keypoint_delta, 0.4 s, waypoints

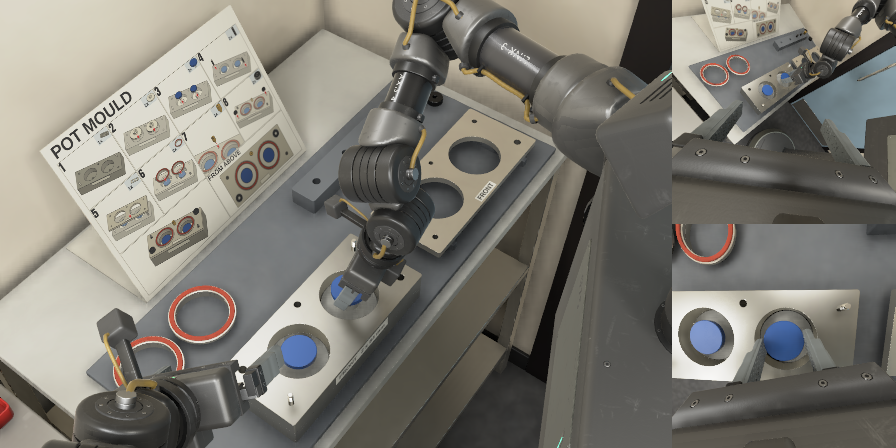R 7 1091 762, -32 94 14, 41 0 91, 52. L -128 767 438, 23 66 72, 95 -32 0, 110. Base. Camera 2001, -1 78 63, 100 1 0

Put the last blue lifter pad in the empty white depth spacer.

R501511500503499509495499491 L500500500 B500500500
